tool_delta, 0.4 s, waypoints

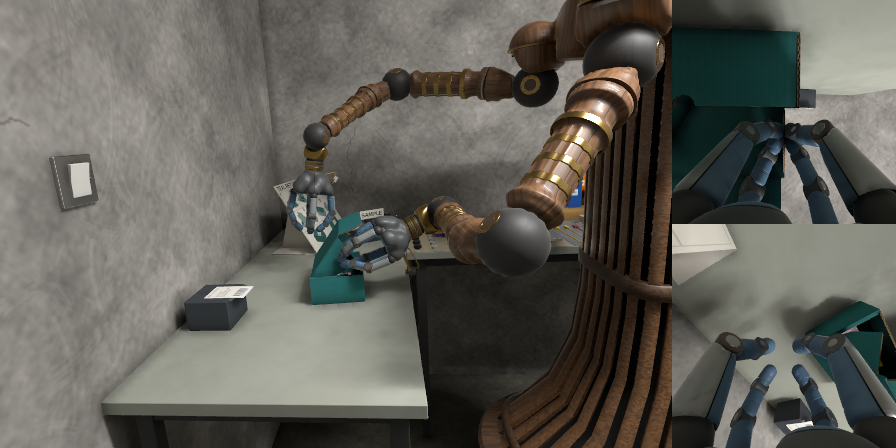R -106 281 1300, -17 99 3, 11 5 -99, 42, tips 0 -31 179, 30 0 179, 0 30 179, -30 0 178. L -3 319 1045, -93 37 -1, 27 67 -69, 2, tips 0 12 178, 11 0 178, 1 -11 178, -11 1 178. Base. Camera 1236, -2 21 98, 100 8 0

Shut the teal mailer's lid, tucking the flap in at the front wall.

R475572495492519461541t500479500i521500500m500521500r478500501 L501501501499501500498t502477484i466504473m499533476r530493478 B500500500
